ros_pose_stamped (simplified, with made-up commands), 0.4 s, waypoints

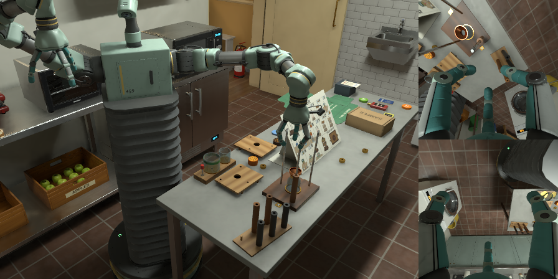R 364 -266 607, 0 0 -100, 0 100 0, 142, tips 0 -82 147, 71 41 147, -71 41 147. L 542 494 334, 1 0 -100, 93 36 1, 52, tips 0 34 147, 30 -17 147, -29 -17 147. Base. Camera 1528 -109 1001, -83 24 -51, 28 96 -1
right_pose: {position: {x: 0.3645, y: -0.2665, z: 0.6066}, orientation: {x: 0.000, y: -1.000, z: -0.001, w: 0.000}}
right_gripper: {position: 0.1421}
right_thumb: {thumb_x: 0.0000, thumb_y: -0.0818, thumb_z: 0.1467}
right_index: {index_x: 0.0707, index_y: 0.0408, index_z: 0.1467}
right_middle: {middle_x: -0.0707, middle_y: 0.0408, middle_z: 0.1467}
left_pose: {position: {x: 0.5421, y: 0.4945, z: 0.3339}, orientation: {x: 0.565, y: 0.825, z: 0.002, w: 0.005}}
left_gripper: {position: 0.0517}
left_thumb: {thumb_x: 0.0000, thumb_y: 0.0340, thumb_z: 0.1466}
left_index: {index_x: 0.0296, index_y: -0.0169, index_z: 0.1468}
left_middle: {middle_x: -0.0291, middle_y: -0.0167, middle_z: 0.1469}
base: {forward: 0.0000, left: 0.0000, turn_left: 0.000}

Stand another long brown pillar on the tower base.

right_pose: {position: {x: 0.3649, y: -0.2671, z: 0.6064}, orientation: {x: 0.000, y: -1.000, z: -0.001, w: 0.000}}
left_pose: {position: {x: 0.6028, y: 0.3674, z: 0.2266}, orientation: {x: 0.566, y: 0.825, z: 0.001, w: 0.002}}
left_gripper: {position: 0.0520}
left_thumb: {thumb_x: 0.0000, thumb_y: 0.0343, thumb_z: 0.1468}
left_index: {index_x: 0.0301, index_y: -0.0171, index_z: 0.1467}
left_middle: {middle_x: -0.0295, middle_y: -0.0169, middle_z: 0.1469}
